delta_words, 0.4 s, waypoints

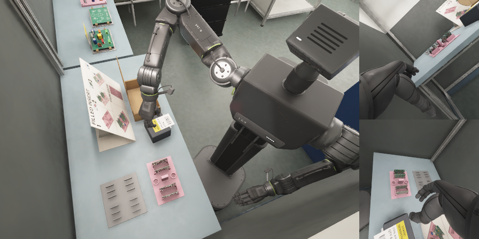R -55 701 408, 25 96 16, -39 25 -89, 35, tips 12 16 104, 20 63 105, 5 63 105, -8 33 55, -17 32 50. L 351 935 147, -45 88 -11, 84 47 28, 81, tips 13 10 103, 18 -89 104, 3 -90 105, -11 -90 102, -24 -88 86. Base. Camera 1839, 6 86 51, 100 -7 0

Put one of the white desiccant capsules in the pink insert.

R left 33 down 9 away 138 tipaway 2 cw 21 tipleft 2 open 1t500500500m500500500r500500500l499500500 L right 0 tipaway 0
